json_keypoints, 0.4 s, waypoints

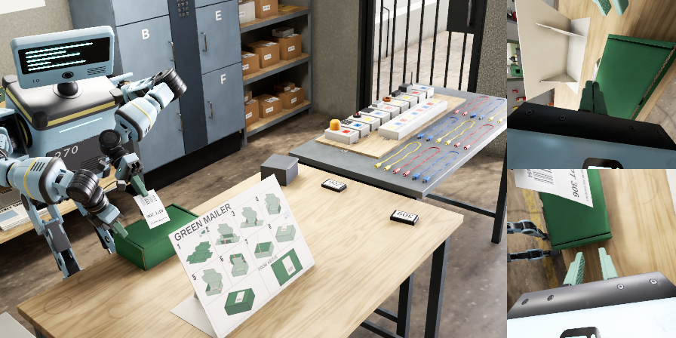R 637 -180 143, -2 42 -91, 100 1 -2, 28. L 581 -44 193, 78 -3 -62, -62 -2 -78, 0. Base. Camera 1955 -886 1021, -65 63 -44, 71 70 -5
{"right": {"points": [640.3, -230.0, 252.1, 613.4, -179.8, 143.8, 661.3, -179.4, 142.7]}, "left": {"points": [487.5, -40.7, 267.6, 575.1, -44.4, 185.0, 587.6, -44.0, 200.7]}, "base": [0.0, 0.0, 0.000]}

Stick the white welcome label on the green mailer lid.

{"right": {"points": [640.3, -230.0, 252.4, 613.4, -179.8, 144.1, 661.3, -179.4, 143.0]}, "left": {"points": [487.8, -44.9, 228.1, 577.5, -42.5, 147.7, 589.5, -42.0, 163.7]}, "base": [0.1, 0.1, 0.000]}
